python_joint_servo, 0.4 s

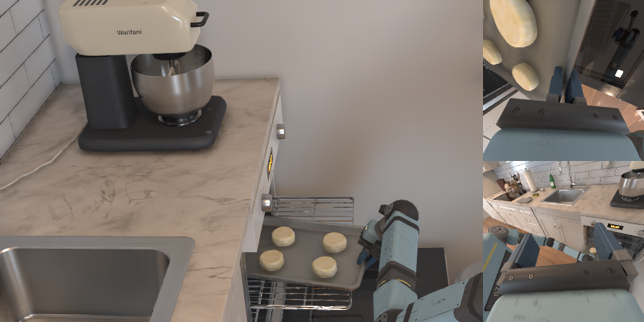R joints 64 26 -15 117 -84 70 1, 488 -138 1222, 18 98 -7, 98 -18 -3, 94. L joints 44 13 -59 77 10 -90 -7, 687 115 585, 44 30 -85, -70 -47 -53, 10. Torso joints 102. Camera -460 1211 1838, 72 -47 -51, -60 -80 -10
right.servo_j([1.120, 0.446, -0.254, 2.048, -1.463, 1.219, 0.012])
right.gripper.move(0.094)
left.servo_j([0.763, 0.220, -1.029, 1.339, 0.180, -1.566, -0.118])
left.gripper.move(0.010)
torso.move(0.102)

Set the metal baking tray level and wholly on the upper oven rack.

right.servo_j([1.119, 0.447, -0.253, 2.050, -1.463, 1.219, 0.012])
left.servo_j([0.830, 0.178, -1.003, 1.157, 0.146, -1.514, -0.102])
left.gripper.move(0.000)
